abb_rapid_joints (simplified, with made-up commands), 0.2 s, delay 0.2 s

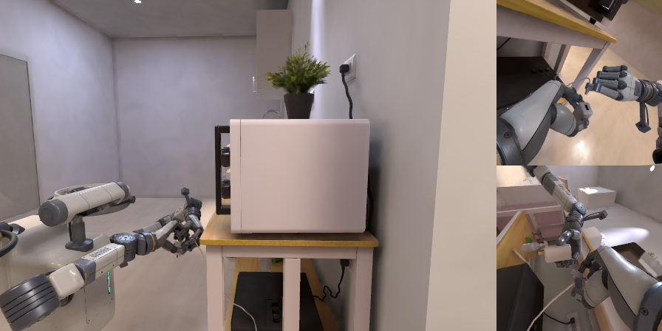R joints 127 45 -96 132 -141 26 -138, 386 74 692, 75 44 -50, -14 83 54, 3, tips 18 33 106, 18 59 108, 7 45 63, -11 43 56, -22 42 51. L joints 80 78 -47 116 135 -64 46, 340 114 669, -35 -81 -48, -93 36 8, 24, tips 15 -26 124, 24 -65 125, 6 -65 125, -10 -43 56, -22 -42 51. Torso joints 18. Camera 720 -820 1067, -15 98 -12, 99 15 0
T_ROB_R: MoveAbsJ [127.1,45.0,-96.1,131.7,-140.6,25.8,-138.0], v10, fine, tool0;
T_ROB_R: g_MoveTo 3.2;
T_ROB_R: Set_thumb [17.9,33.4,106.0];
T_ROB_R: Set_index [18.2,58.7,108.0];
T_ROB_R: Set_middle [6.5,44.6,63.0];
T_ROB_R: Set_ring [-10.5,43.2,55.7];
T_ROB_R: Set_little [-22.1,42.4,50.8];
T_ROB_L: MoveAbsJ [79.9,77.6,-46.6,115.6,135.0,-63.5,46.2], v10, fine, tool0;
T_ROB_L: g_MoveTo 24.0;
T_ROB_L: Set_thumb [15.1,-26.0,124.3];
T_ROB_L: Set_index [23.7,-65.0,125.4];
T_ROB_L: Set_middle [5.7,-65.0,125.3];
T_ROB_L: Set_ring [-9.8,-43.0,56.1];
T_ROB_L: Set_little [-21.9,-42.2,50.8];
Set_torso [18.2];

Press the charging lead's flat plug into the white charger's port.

T_ROB_R: MoveAbsJ [143.9,44.6,-109.7,127.3,-130.2,3.5,-152.2], v400, fine, tool0;
T_ROB_R: g_MoveTo 0.0;
T_ROB_R: Set_thumb [18.3,38.9,103.4];
T_ROB_R: Set_index [19.3,52.9,104.9];
T_ROB_R: Set_middle [6.5,44.4,63.1];
T_ROB_R: Set_ring [-10.8,43.5,55.5];
T_ROB_R: Set_little [-21.7,42.3,50.8];
T_ROB_L: MoveAbsJ [79.7,74.0,-45.7,113.3,139.4,-67.5,42.8], v80, fine, tool0;
T_ROB_L: g_MoveTo 9.4;
T_ROB_L: Set_thumb [18.5,-55.2,114.2];
T_ROB_L: Set_index [21.5,-48.8,119.9];
T_ROB_L: Set_middle [6.0,-50.3,119.3];
T_ROB_L: Set_ring [-10.0,-42.9,56.0];
T_ROB_L: Set_little [-21.5,-42.2,50.7];
